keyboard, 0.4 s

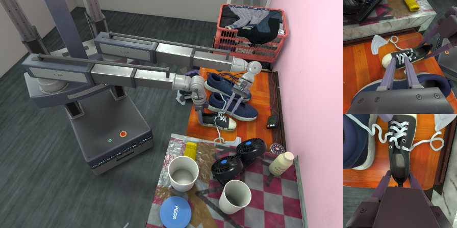R 157 880 642, 20 98 -5, -25 0 -97, 49. L 284 824 640, -42 74 -52, -87 -16 47, 24. Camera 912, -1 80 61, 100 1 0

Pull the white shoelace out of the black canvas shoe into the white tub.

R> x8 L> a5 f13 s8 i5 q5 l1 x11
